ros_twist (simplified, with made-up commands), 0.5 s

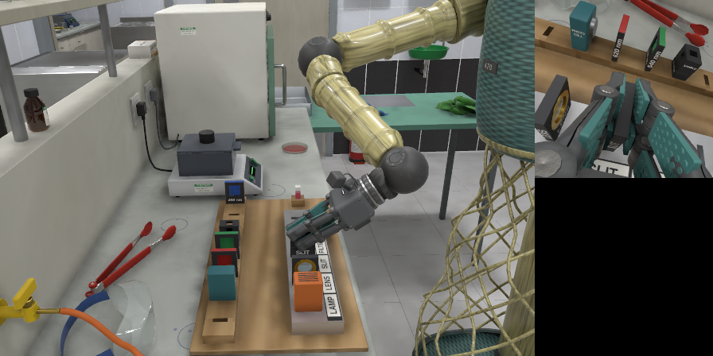R 702 283 107, 81 -8 -57, -10 -99 0, 10. Camera 834 1053 580, -8 -91 -41, -99 10 -3

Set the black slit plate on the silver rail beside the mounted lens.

twist: {linear: {x: 0.001, y: 0.000, z: -0.025}, angular: {x: 0.00, y: 0.00, z: 0.00}}
gripper: {position: 0.006}
